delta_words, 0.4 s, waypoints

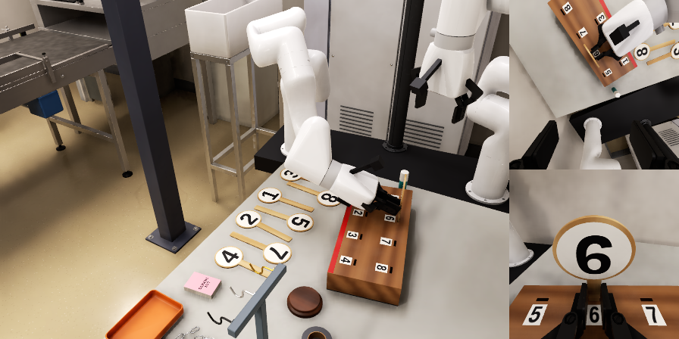R 295 704 846, 87 38 -32, -34 0 -94, 17. L 391 470 892, -2 100 0, -58 -1 81, 89. Camera 1628, -4 56 82, 100 6 0

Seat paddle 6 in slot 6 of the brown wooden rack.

R down 2 tipaway 0 open 17
